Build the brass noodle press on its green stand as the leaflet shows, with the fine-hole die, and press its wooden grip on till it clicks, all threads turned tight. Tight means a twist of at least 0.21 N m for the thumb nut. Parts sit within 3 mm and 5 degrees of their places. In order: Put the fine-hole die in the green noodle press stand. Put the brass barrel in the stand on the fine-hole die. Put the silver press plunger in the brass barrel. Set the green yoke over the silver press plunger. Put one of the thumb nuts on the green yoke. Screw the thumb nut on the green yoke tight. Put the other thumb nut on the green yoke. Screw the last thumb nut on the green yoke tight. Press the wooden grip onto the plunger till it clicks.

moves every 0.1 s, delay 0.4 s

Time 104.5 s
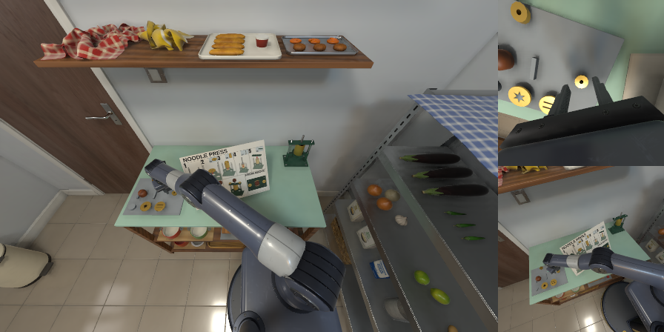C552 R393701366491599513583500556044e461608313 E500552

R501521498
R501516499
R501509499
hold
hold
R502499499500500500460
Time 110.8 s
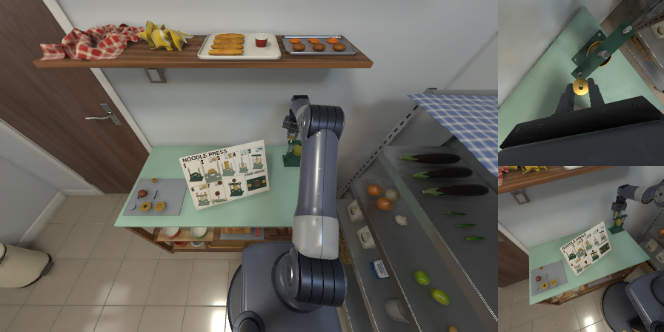C552 R557660424508599513588499453027e544569338 E500552

hold
hold
hold
R499499499
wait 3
R501499499
R502500501
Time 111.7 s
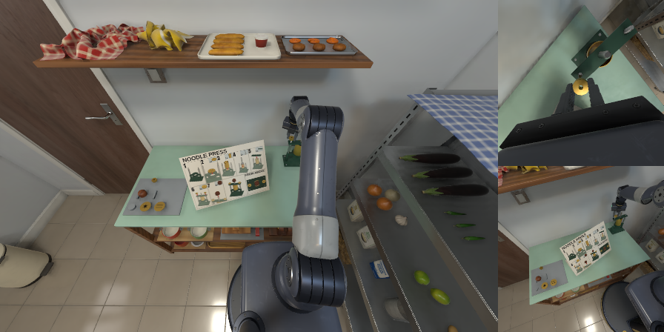C552 R557660424508599513588500453027e544570338 E500552

R503500502
R503501502
R502500502
R502501503
R503501503
R503501503
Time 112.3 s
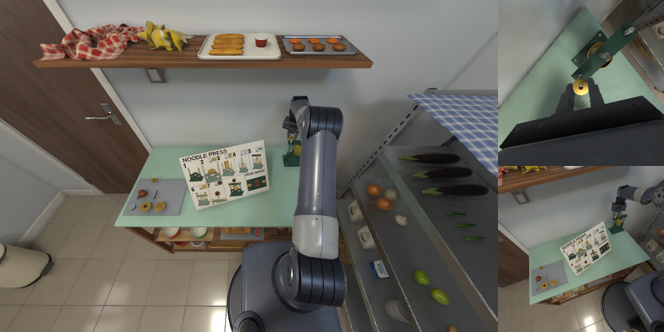C552 R558661425508599513588499453027e544570339 E500552

R502501501
R501502500
R500504499
R500504499
R500504499
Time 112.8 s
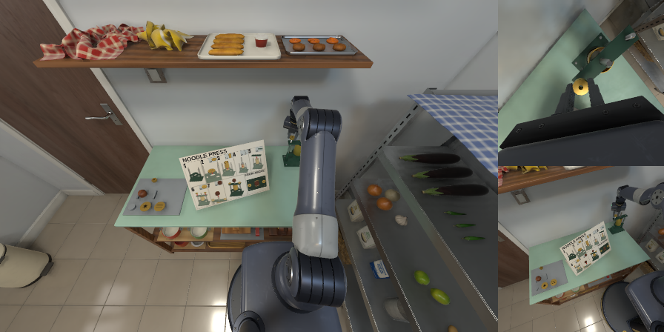C552 R559662427508599513588499453027e545573340 E500552

R500505499
R500505499
R500504499
R500504499
R500504499
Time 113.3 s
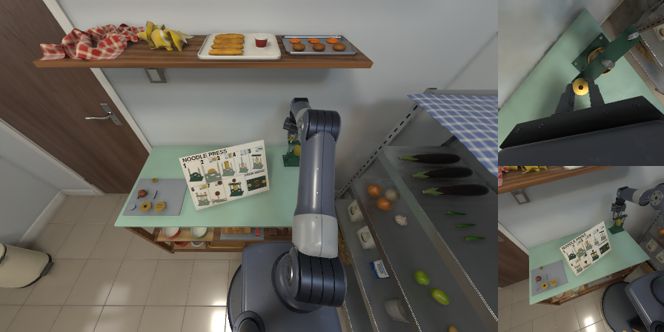C552 R559664427508599513588500453027e545574341 E500552

R500504499
R500504498
R500505498
R500499499
hold
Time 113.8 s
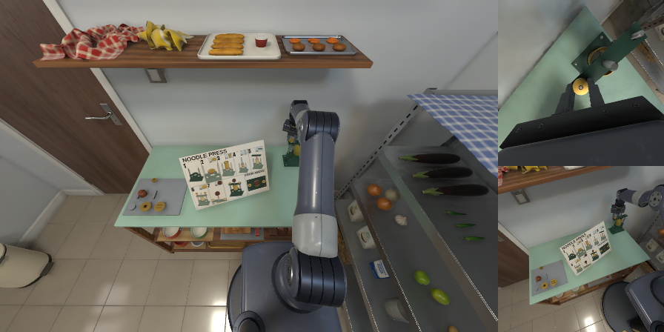C552 R559667427507599514588500453027e545576341 E500552

hold
hold
hold
hold
R500499499500500500512
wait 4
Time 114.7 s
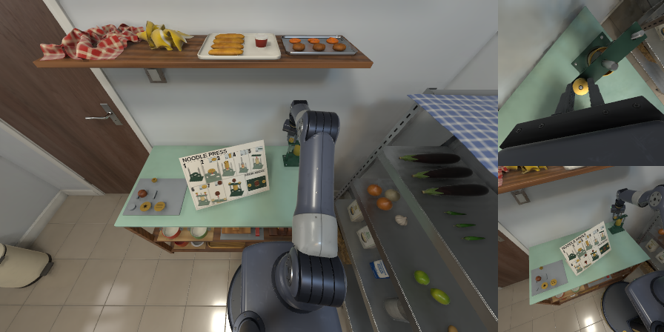C552 R559667427508599513588500453027e545576342 E500552

R500500498496497502500
R500500498491492504500
R500501499490491505500
R500500499492493504500
R500500498
R500499498499499501461
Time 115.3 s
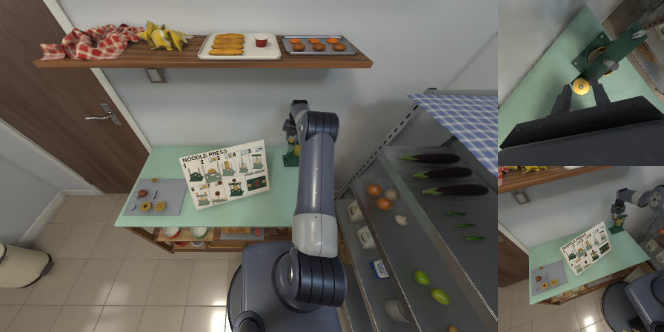C552 R559667427506599511589500455039e545577342 E500552

hold
hold
hold
hold
hold
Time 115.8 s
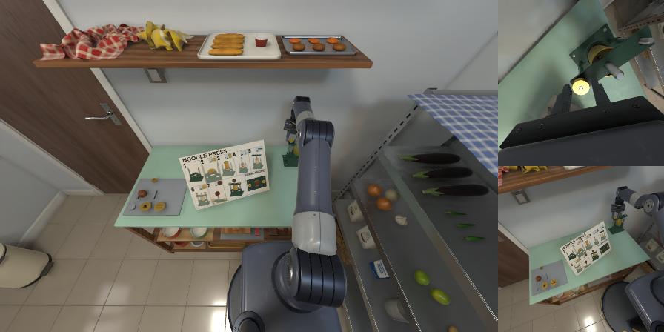C552 R559667426500600500593500464037e547586346 E500552

R500500499500509500500
R500501499500527500500
R500501499500541500500
R500502499500545500500
R500501499500546500500
R500501499500547500500
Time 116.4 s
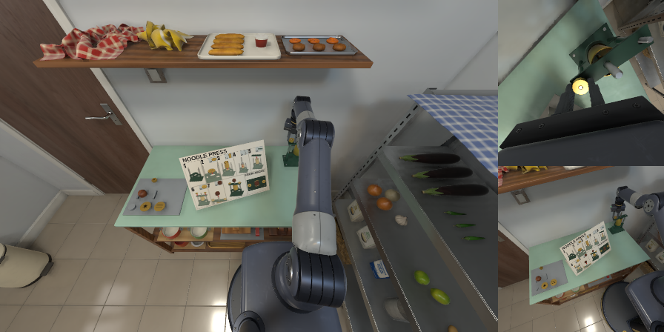C552 R559667427500600500591500459028e547586346 E500552

R500501499500547500500
R501501498500547501500
R501501498500547501500
R501501498499548500500
R500501498499548500500
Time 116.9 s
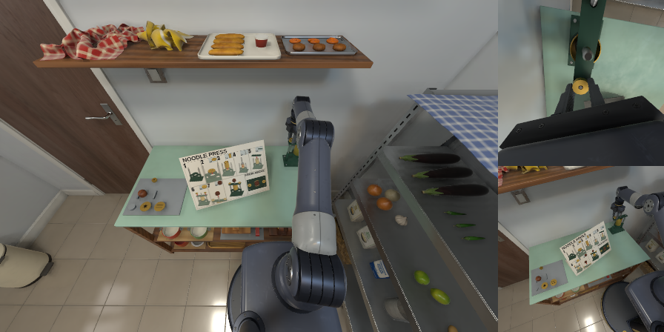C552 R559667427500600500533500406028e547586346 E500552

R500501498500546500500
R500501497499546501500
R500501497499547501500
R500501497500547501500
R500501497500547501500
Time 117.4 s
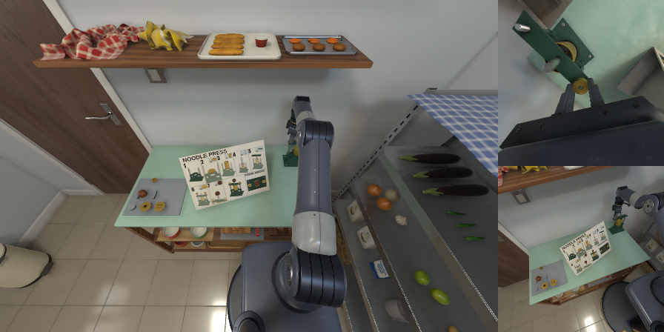C552 R559667427500600500449500414027e547586346 E500552

R500501497499547501500
R500501497499547501500
R499502497499546501500
R499502497499547501500
R499501497500547501500
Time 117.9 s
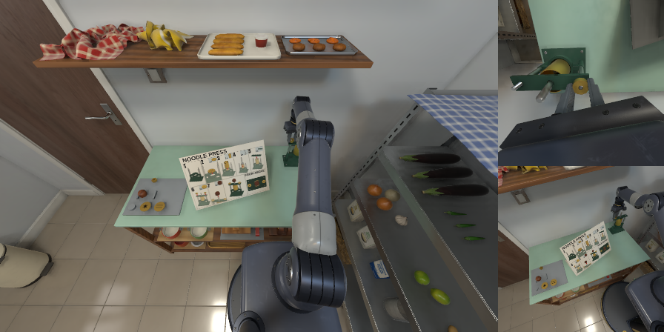C552 R559667427500600501401501483027e547586345 E500552

R499502497500547501500
R499502497500547502500
R499502497500547502500
R498502497500546501500
R498501498500547501500
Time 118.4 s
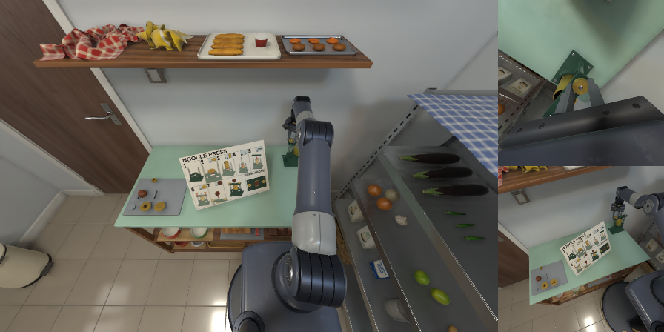C552 R559667427501600500424501564027e547586346 E500552

R498501498500547501500
R498502498500547501500
R498502498500547501500
R498501498501546501500
R498501499501546501500
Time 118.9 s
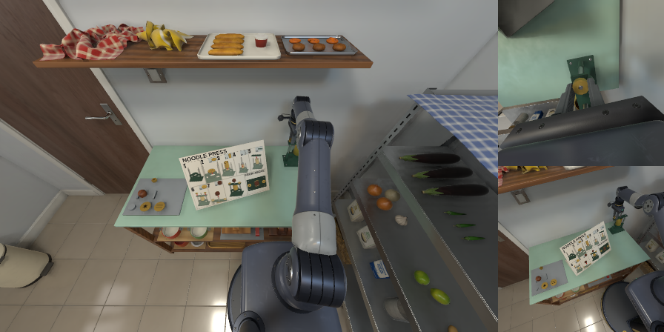C552 R559667427501600500500500600027e547586346 E500552

R499502499501547501500
R499502499500546501500
R499501499500546501500
R499501499501531501500
hold
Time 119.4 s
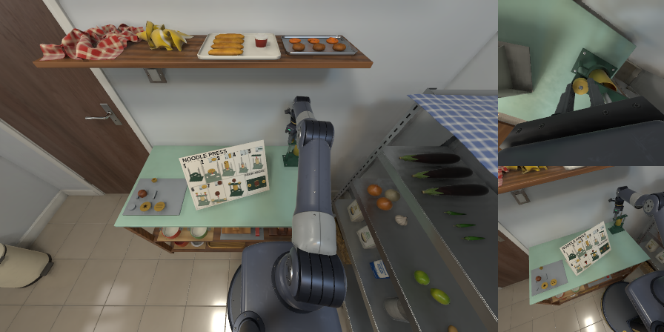C552 R559667427501600500577500564027e547586346 E500552

R499501499500502500500
hold
hold
R499501499500500500510
hold
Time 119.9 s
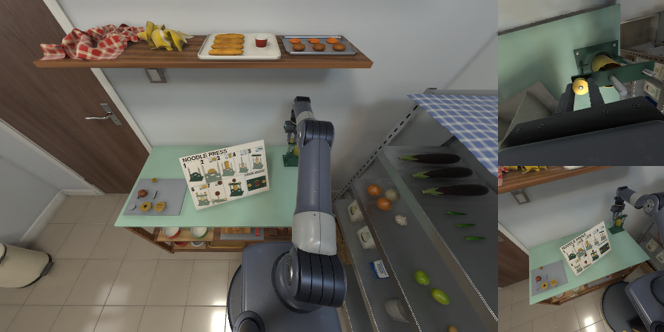C552 R559667427500600500600500508027e547586346 E500552

hold
hold
R501499499500498500500
R500499499500480500500
R500498499500457500500
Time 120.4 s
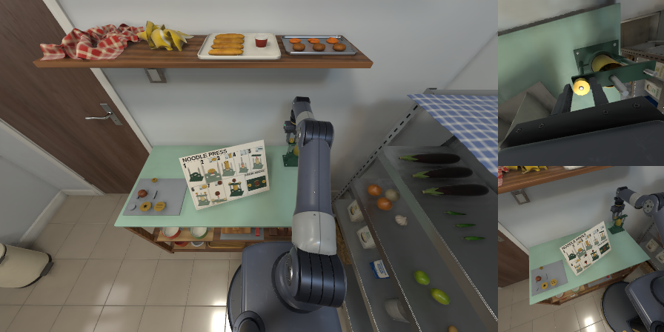C552 R559668427500600500600500507037e547586346 E500552

R500498499500443500500
R500498499500441500500
R500499499500440500500
R500499499500441500500
R501499499500440500500
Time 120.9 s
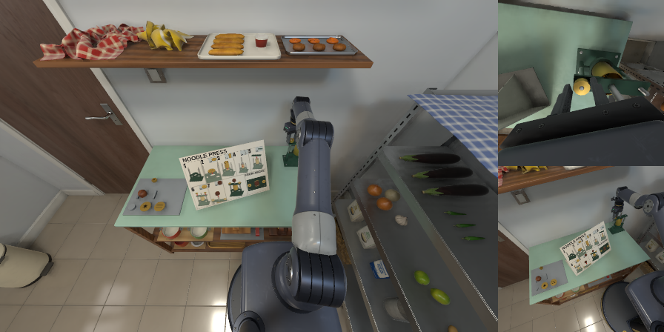C552 R559668427500600500588500548037e547586346 E500552

R501499499500440500500
R500499499500440500500
R500499499500441500500
R500499499500441500500
R500500499500440500500
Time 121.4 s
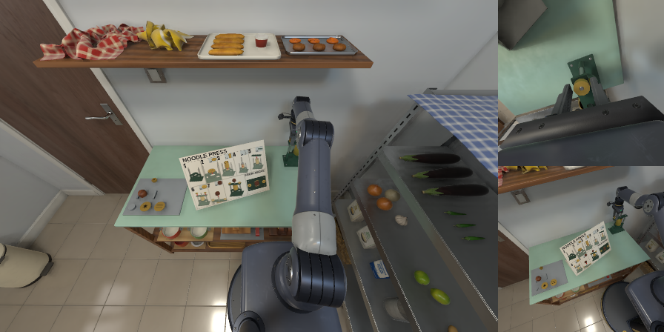C552 R559668427500600500494500600037e547586346 E500552

R500500499500440500500
R500499499500439500500
R500499499500441500500
R501499499500441500500
R501499499500440500500
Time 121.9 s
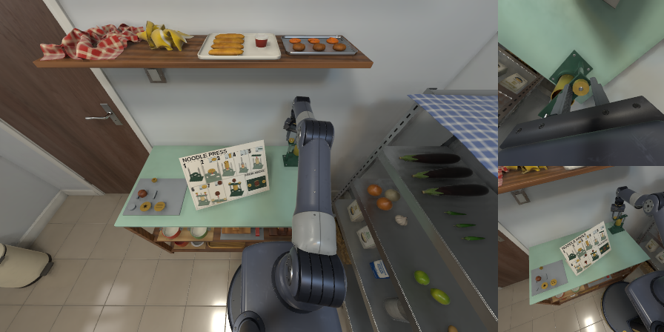C552 R559668427500600500408500538037e547586346 E500552

R500499498500439500500
R500500498500440500500
R500499499501441500500
R500499499501440500500
R500499499501440499500
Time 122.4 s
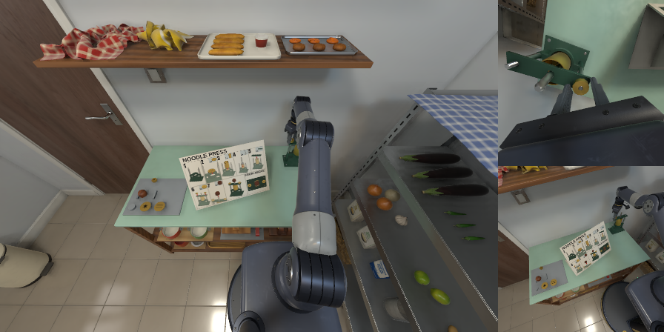C552 R559667427500600500426500433037e547587346 E500552

R500499499500440499500
R500499499500440500500
R500499500500441500500
R501499499501442500463
R500500499501461500500
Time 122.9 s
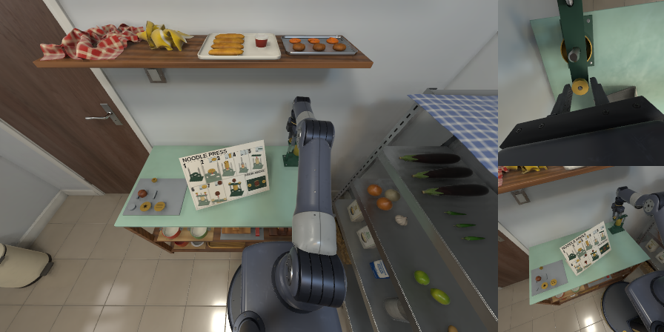C552 R559668426500600500528500404037e547586346 E500552

R500499499500484500500
hold
R500499499500502500500
R500499499500521500500
R500499499500544500500
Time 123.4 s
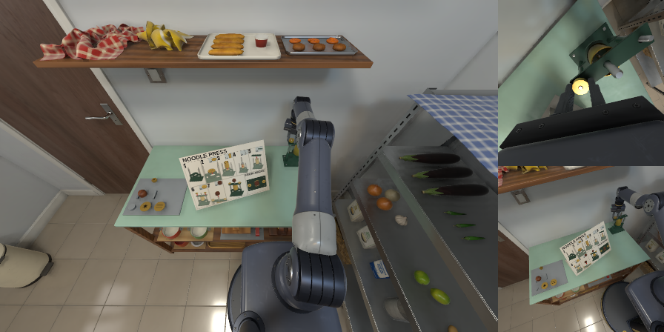C552 R559668427500600500593500463029e547586346 E500552

R500499499500557500500
R500499499500559500500
R501499499500559500500
R501499499500560500500
R501499498500561500500
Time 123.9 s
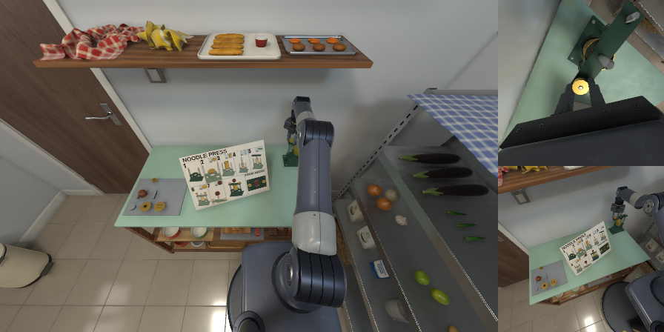C552 R559668426500600500569500428029e547586346 E500552

R501499498500560500500
R501499498500559501500
R501499497500560501500
R500499497500560500500
R500499497499559500500
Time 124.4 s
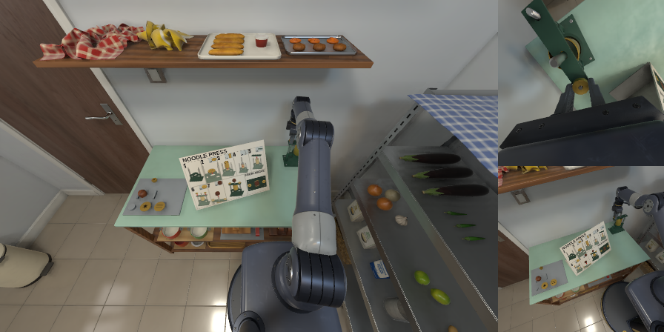C552 R559668427500600500465500406029e547586345 E500552

R500499497499560501500
R500499497499560501500
R500499497499560501500
R499499497500559501500
R499499497500561501500
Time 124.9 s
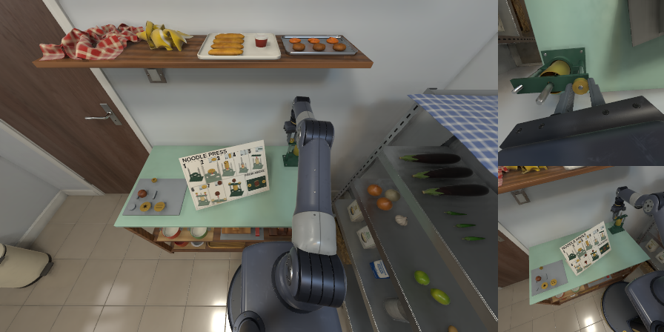C552 R559668427500600500400500490029e547586345 E500552

R499499497500561501500
R498499497500560502500
R498499497500560502500
R498499498500560501500
R498499498500560501500
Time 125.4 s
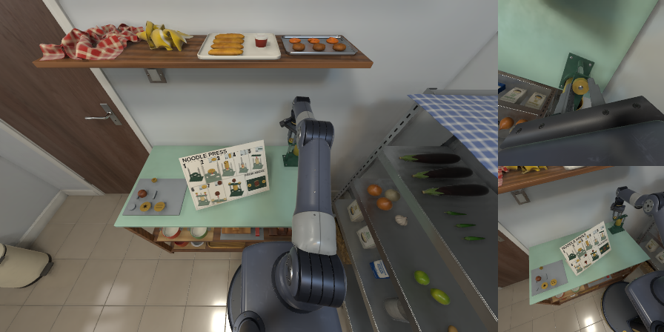C552 R559668427501600500448500585029e547586345 E500552

R498499498500559501500
R498499499500559501500
R498499499500560501500
R499499499500559501500
R499499499500540501500
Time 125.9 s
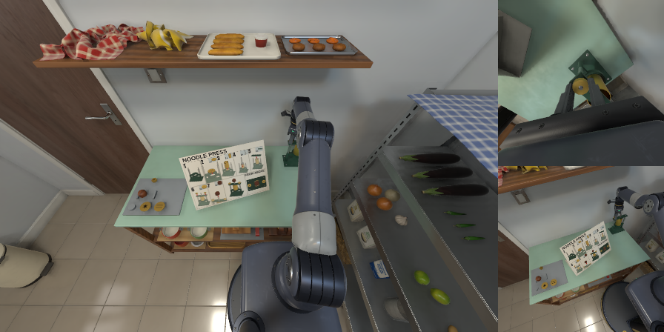C552 R559668427500600500555500584029e547586346 E500552

R499499499500516500500
hold
hold
R499499499500500501510
R499499499500500501509
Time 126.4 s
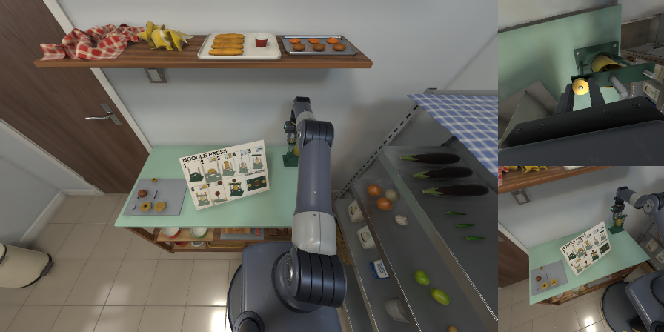C552 R559668426501600500600500508029e547586346 E500552

hold
hold
R501499499500498500500
R501499499501480500500
R500500499501456499500
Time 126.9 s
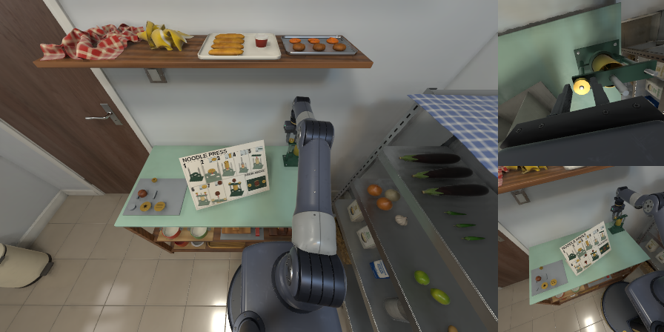C552 R559668426500600500600500507038e547586346 E500552

R500499499500443499500
R500499499500441500500
R500499499500440500500
R500499499500440500500
R500499499500441500500
R501499499500440500500
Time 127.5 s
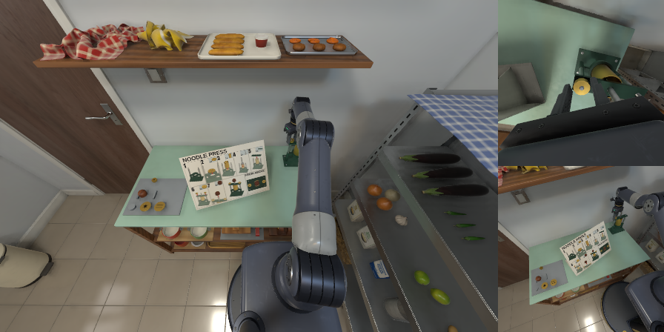C552 R559668427500600500582500558038e547586346 E500552

R501499499500439500500
R500499499500439500500
R500500499500441500500
R500499499501439500500
R500499499501440500500
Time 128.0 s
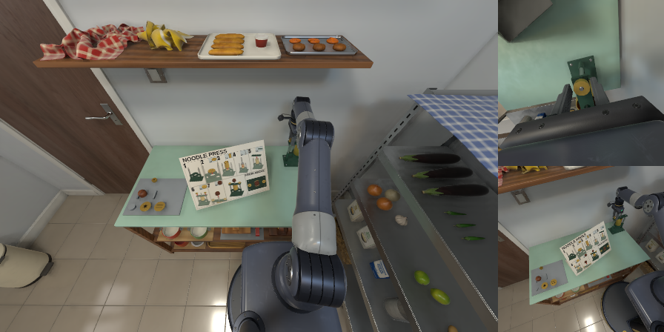C552 R559668427500600500484500599038e547586346 E500552

R500499499500441499500
R500499499500440499500
R500499499500440500500
R500499499500440500500
R500500499500441500500
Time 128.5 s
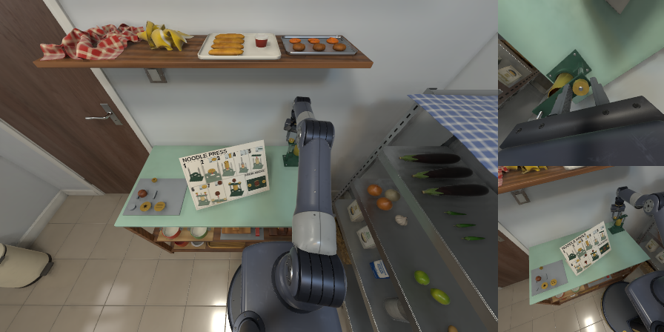C552 R559668427500600500404500528038e547586346 E500552

R500500498500440500500
R501499498500439500500
R501499499501439500500
R500499499501441500500
R500499499501440499500
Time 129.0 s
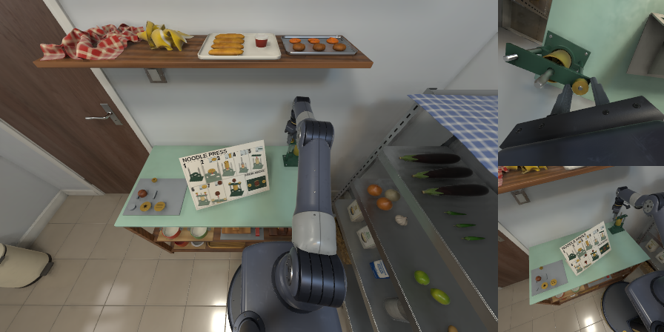C552 R559668427500600500433500426038e547587346 E500552

R500499500500440499500
R500499499500439500500
R500499499500441500463
R501499499501460500500
R500499499
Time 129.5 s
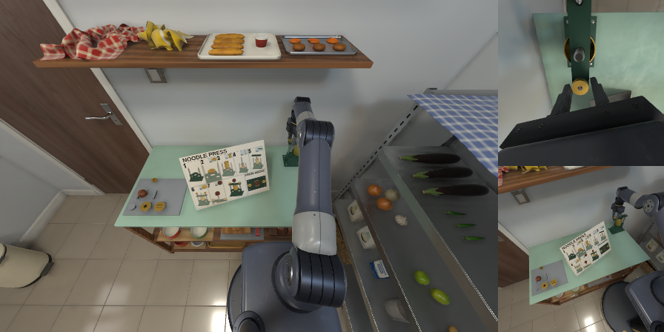C552 R559668426500600500538500407038e547586346 E500552

R500499499500498500500
R500499499500501500500
R500499499500520500500
R500499499500544500500
R500499499500556500500
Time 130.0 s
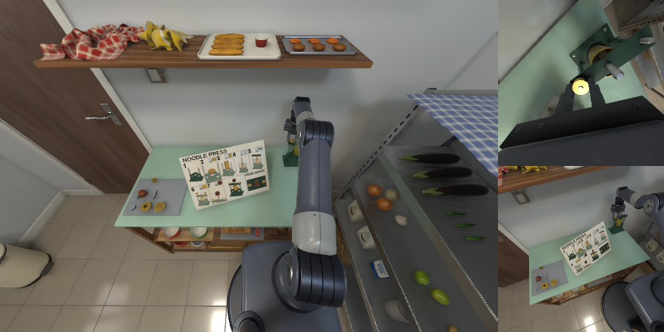C552 R559668427500600500593500464029e547586346 E500552

R500499499500560500500
R500499499500560500500
R500499499500561500500
R501499498500560501500
R501499498500560501500
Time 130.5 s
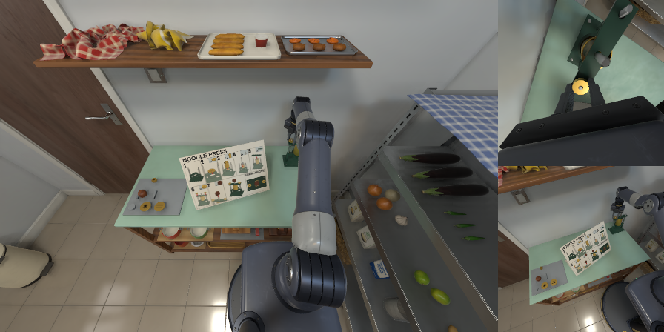C552 R559668427500600500561500421029e547586346 E500552

R501499498500560500500
R500499498500561500500
R500499497500561500500
R500499497500560501500
R500499497500560501500
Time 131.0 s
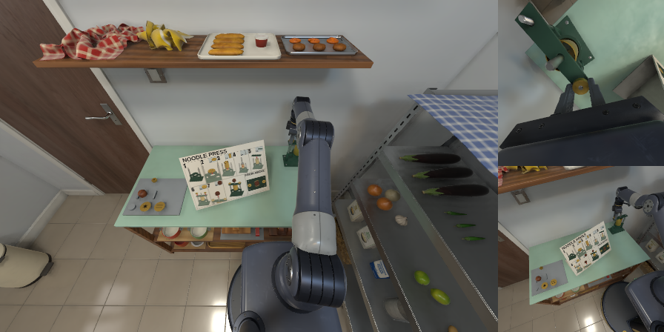C552 R559668427500600500456500410029e547586346 E500552

R500499497499560501500
R499499497499560501500
R499499497499561501500
R499499497500561501500
R499499497500560501500
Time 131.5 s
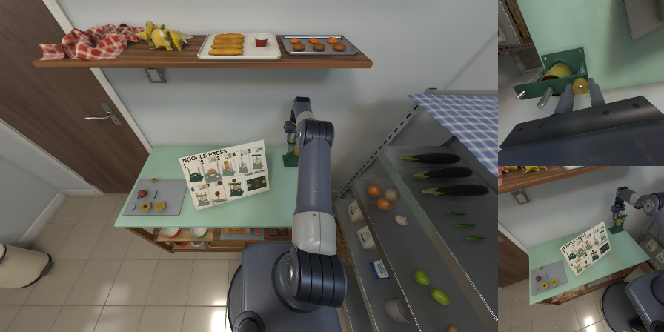C552 R559668427501600501400501501029e547586345 E500552

R499499497500559502500
R498499498500561502500
R498499498500560501500
R498499498500559501500
R498499498500560501500
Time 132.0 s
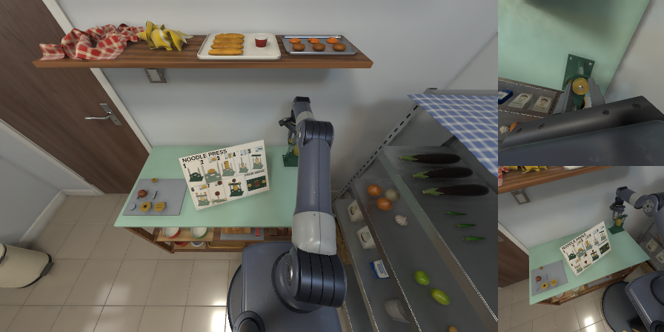C552 R559668427501600500458501591029e547587346 E500552

R498499499500561500500
R499499499500561500500
R499499499500559501500
R499499499501540500500
R499499499501515500500
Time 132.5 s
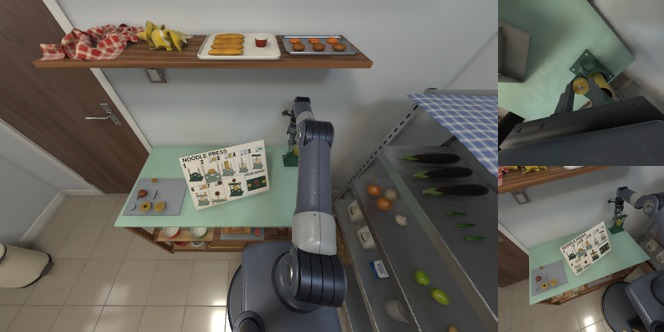C552 R559668426500600500563500578029e547587346 E500552

hold
hold
R499499499500500500510
R499499499500500500508
hold
